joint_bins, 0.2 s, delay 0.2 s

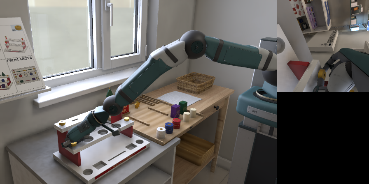R joints 44 69 67 -7 -52, 601 -540 906, -5 -61 -79, 100 -8 0, 9, tips 18 31 106, 18 65 108, 7 43 66. Torso joints 740. Base. Camera 1045 194 1439, -70 -62 -35, -68 74 3

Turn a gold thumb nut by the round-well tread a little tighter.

129 130 117 148 150 0 128 128 128 128 127 128 128 128 127 128 128 128 128
